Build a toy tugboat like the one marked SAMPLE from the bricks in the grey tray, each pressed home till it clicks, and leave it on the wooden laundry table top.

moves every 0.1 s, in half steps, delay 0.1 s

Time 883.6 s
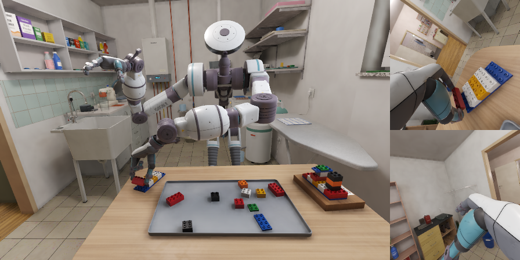C517 R398498465510554417415461465119t521486652i530630654m506630655e391569589 L435608425482591463591501458037t521482653i521405654m509445579e575542456

L500520503
L501522504
L502518503
L502514503
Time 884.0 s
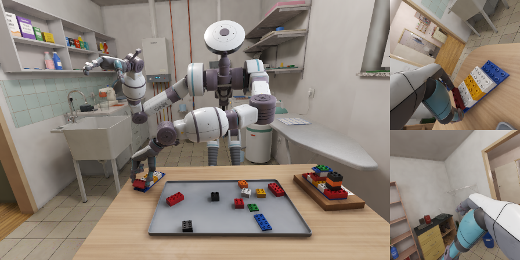C517 R398498465510554417415461465119t521486652i530630654m506630655e391569589 L435612426484592463591500459037t521482653i521405654m509445579e574543456

L501512502
L501508502
hold
L500504500
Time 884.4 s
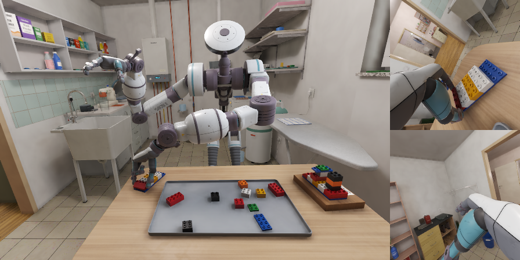C517 R398498465510554417415461465119t521486652i530630654m506630655e391569589 L435614426483591463591500459037t521482653i521405654m509445579e574545457

hold
hold
hold
L500498500
L500494500
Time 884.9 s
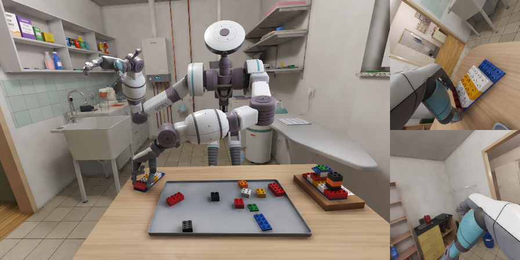C517 R398498465510554417415461465119t521486652i530630654m506630655e391569589 L435614426483591463591500459037t521482653i521405654m509445579e574545457

L498494501498500501500
L500498503
L502504503
L503508500
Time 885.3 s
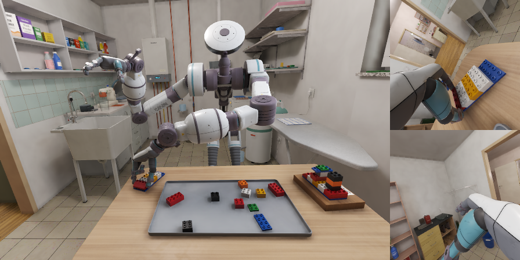C517 R398498465510554417415461465119t521486652i530630654m506630655e391569589 L435614427483591462591500459037t521482653i521405654m509445579e575545457

L500510500
L499512498
L499518498
L499524498500500500500e497506502
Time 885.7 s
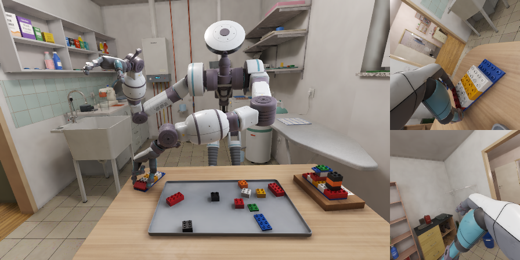C517 R398497466510554417415461465119t521486652i530630654m506630655e391569589 L435614427483591462591500459037t521482653i521405654m509445579e575545457

L499530498
L500530497
L500530497
L500532497
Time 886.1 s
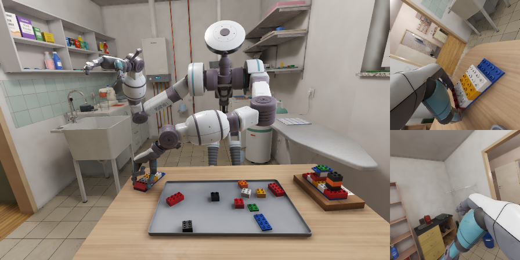C517 R398497466510554417415461465119t521486652i530630654m506630655e391569589 L435615427482591462591501459037t520482653i521405654m509445579e575546457

hold
hold
L500524497
L500516497
L500510497
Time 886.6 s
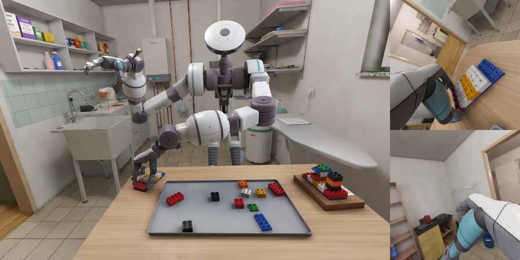C517 R398497466510554417415461465119t521486652i530630654m506630655e391569589 L435615427482591462591501459037t519482653i521405654m509445579e575546457

L500506497
hold
hold
L500504500t502474496i503525496m500499500
L498500501t501491499i501509499m500499500
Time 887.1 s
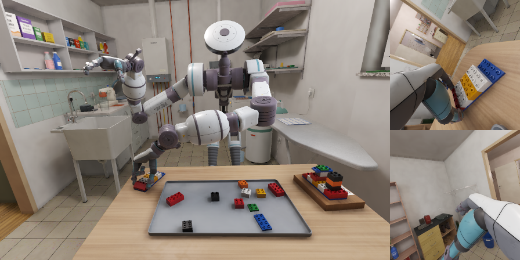C517 R398497466510554417415461465119t521486652i530630654m506630655e391569589 L435615427482591462591501459037t520482653i521405654m509445579e575546457

Lt500501500i500499500m500501500
L500498500m500501500
L500494500
L500486500t500501500i501500500
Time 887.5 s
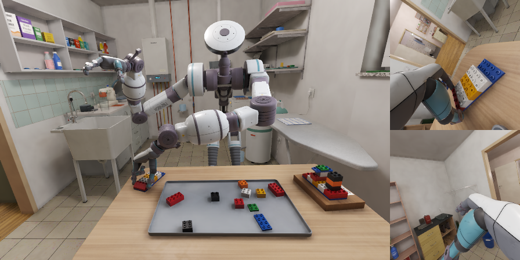C517 R398498465510554417415461465119t521486652i530630654m506630655e391569589 L435615427483591462591500459040t520484653i521403654m509445579e575545457

L500472500t500502500i500498500
L502462499t500506500i500493500m500500504e504472492
L503458498500494500500t501508500i500490500m500500507
L508460497500488500500t501509500i500489500m500502509
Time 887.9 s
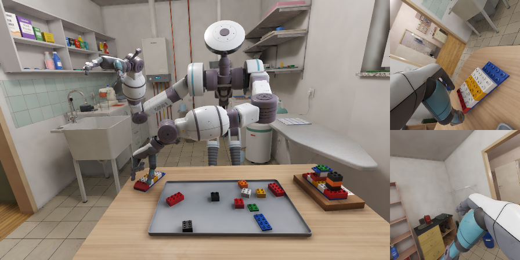C517 R398497465510554417415461465119t521486652i530630654m506630655e391569589 L435608427483591462591500459046t520488653i521398654m509445581e575542456

L514464492500480500500t501508500i500491500m500500509
L521468488500476500500t500505500i500495500
L529474482498470501500t500502500m499499504
L537480476498466501500
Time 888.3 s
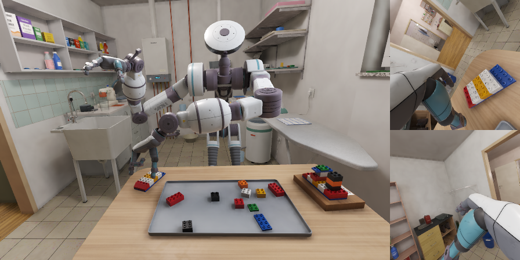C517 R398498465510554417415461465119t521486652i530630654m506630655e391569589 L439601425489591460596500473060t521497653i521387654m509446591e579536454

L540484473498462501500m500500501
L543490471500462500500e528492494
L543496471498462501500e526496496
L543496471498462501500
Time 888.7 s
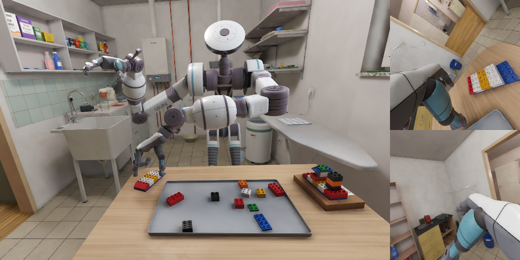C517 R398498465510554417415461465119t521486652i530630654m506630655e391569589 L447598420498591458600501497060t521497653i521387654m509446592e585533452

L543502471498464501500
L543502471497464500500
L543504471497462500500
L542502469497462500500
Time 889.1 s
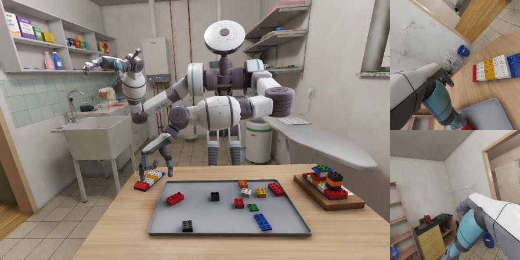C517 R398498465510554417415461465119t521486652i530630654m506630655e391569589 L458598413510590458596502527060t521497653i521387654m509446592e590535452

L542506469499464498500e506504501
L540506471499466498500e503500500
L536506474499468498500
L532508479499472498500
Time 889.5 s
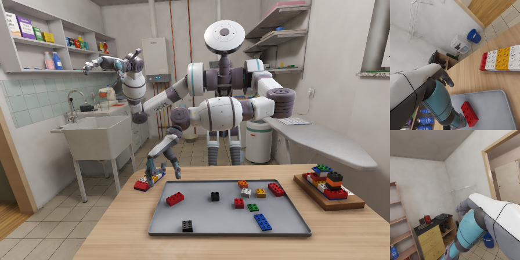C517 R398498465510554417415461465119t521486652i530630654m506630655e391569589 L467599406521590461586502551060t521497653i521387654m509446592e591537452

L529508479497480500500
L529510479497486500500
L523510484499492498500
L514512492
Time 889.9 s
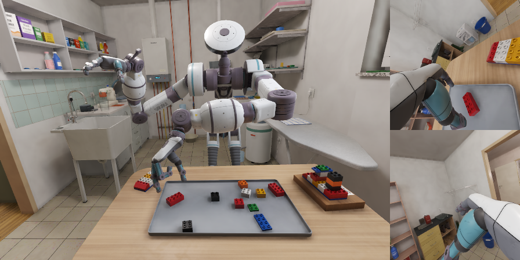C517 R398498465510554417415461465119t521486652i530630654m506630655e391569589 L473601402526589464578502562060t521497653i521387654m509446592e593539452

hold
hold
hold
hold
L499510498t500498500i500502500
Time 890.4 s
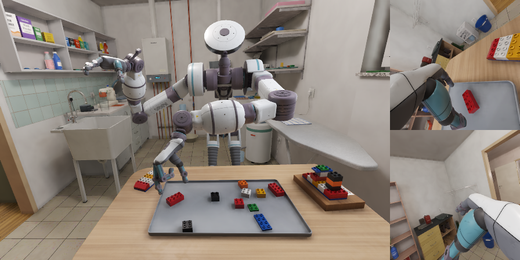C517 R398498465510554417415461465119t521486652i530630654m506630655e391569589 L474602402527589464578502563060t521497653i521387654m509446592e593539452

L499522498t500495500i500506500
L499538498t500495500e495514504
L499548498t500495500i500506500e494518505
L499548498500500500500t500495500i500506500e494522505
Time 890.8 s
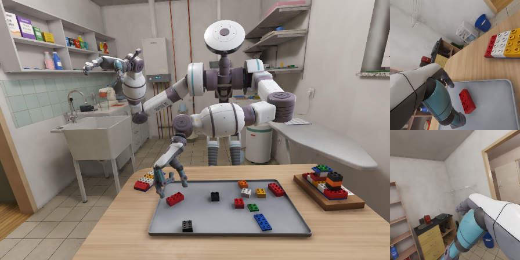C517 R398498465510554417415461465119t521486652i530630654m506630655e391569589 L474607401527589464578502563053t521493653i521393654m509446592e593541453

L500542500t500496500i500506500e495522506
L500526500t500496500i500505500
L498514501t500496500i500505500
Lt500496500i500505500
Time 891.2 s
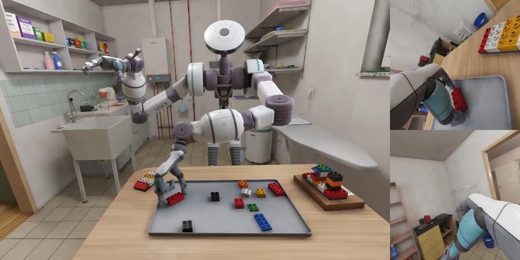C517 R398497465510554417415461465119t521486652i530630654m506630655e391569589 L474615401527589464578502563045t521488653i521400654m509446592e592545454

L500502500t500496500i500505500
Lt500496500i500505500
Lt500494500i500505500
Lt501482498i502517498m500500497
Lt502470495i504528494m500501496
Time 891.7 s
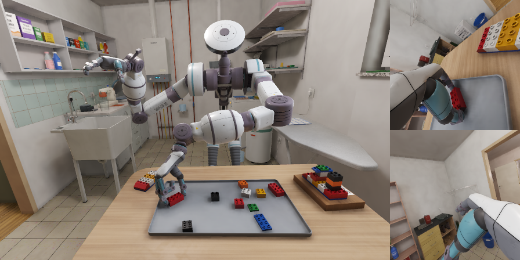C517 R398498465510554417415461465119t521486652i530630654m506630655e391569589 L474615401527589464578502563039t521484653i521404655m509446592e592546454

Lt502467494i505531493m500500496
L500494500t502465493i505534491m500500496
L500486500m500500496
L500472503m500500496
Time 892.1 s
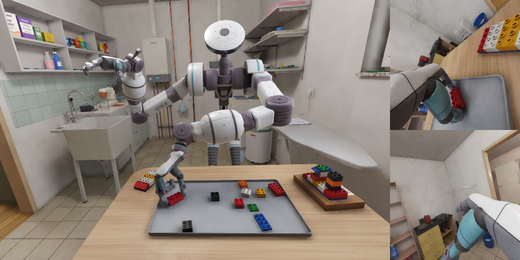C517 R398498465510554417415461465119t521486652i530630654m506630655e391569589 L474615401527589464578502563037t521483653i521405654m509446587e592546454

L496462508500504500500t503465493m500500496
L493460517500512500500
L490466527500518500500m500500496e514474492
L487472539500524500500
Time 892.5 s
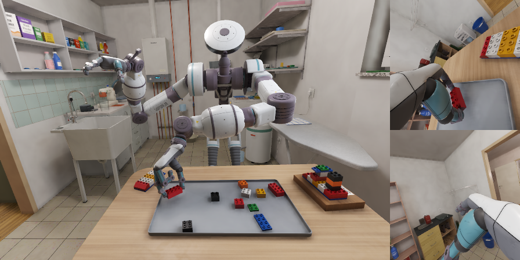C517 R398498465510554417415461465119t521486652i530630654m506630655e391569589 L473607404525589462581502558037t521483653i521406654m509446582e593542453

L481476549502530499500
L477486556502534499500m500498498
L475488558500536500500
L476494559500538500500e512488496
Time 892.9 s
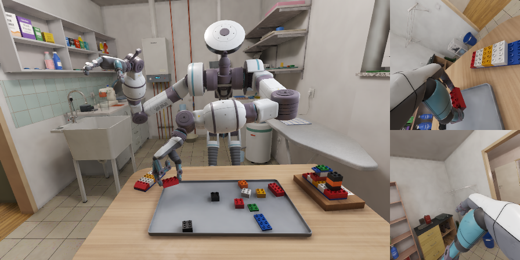C517 R398498465510554417415461465119t521486652i530630654m506630655e391569589 L468603414516589457592502539037t521483653i521406654m509445579e596539452

L476496559503538500500e509484496
L475500560503538500500e505486496
L473502562501536502500
L475504560500536500500
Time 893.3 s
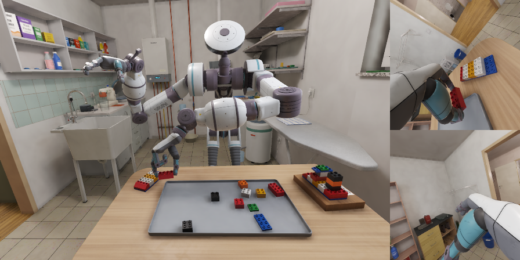C517 R398498465510554417415461465119t521486652i530630654m506630655e391569589 L463602425506589455599502516038t521483653i521406654m509444578e598536451

L475502560502538499500
L475504560503538500500
L475506560503536500500e490480497
L477508556502536499500e485476496
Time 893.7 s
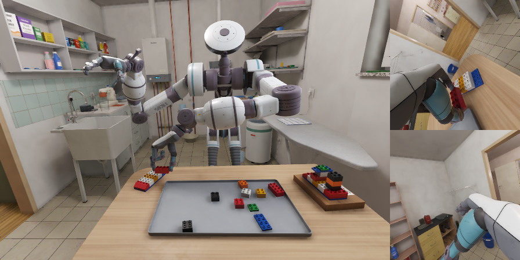C517 R398498465510554417415461465119t521486652i530630654m506630655e391569589 L457603439492589455599502486038t521483653i521406654m509444578e598534451

L476504552500534500500e483474497
L479506550501530502500
L480506547503524500500
L482510540502516499500
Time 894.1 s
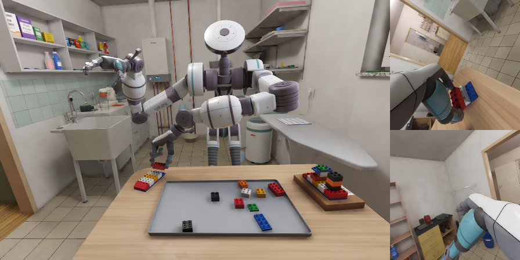C517 R398498465510554417415461465119t521486652i530630654m506630655e391569589 L451604451482589458593502463038t521483653i521406654m509444578e594529451

L484510532502510499500
L490512520
L494512509t504465493i505533492
L500510503
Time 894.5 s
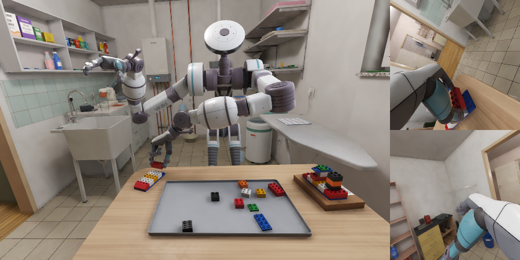C517 R398498465510554417415461465119t521486652i530630654m506630655e391569589 L448606456480589460591501458038t521483653i521406654m509444578e591530451

hold
hold
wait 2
L499506498
L499512498503498500500
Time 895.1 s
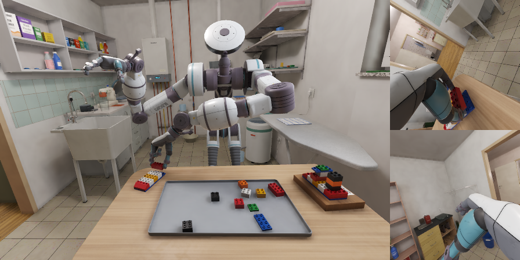C517 R398498465510554417415461465119t521486652i530630654m506630655e391569589 L448607457480589460591502458038t522483653i521406654m509444578e591531451

L500520500
L500522500
L500520497
L499518496
